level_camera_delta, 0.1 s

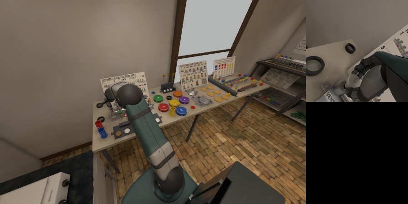R -366 611 636, 0 100 0, -62 0 79, 31, tips 16 23 124, 24 69 125, 7 69 125. Base. Head -38 41. Camera 709, 0 65 76, 100 0 0

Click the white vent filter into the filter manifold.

R500502502500500500485t501517496i499492498m500492497 B500500500
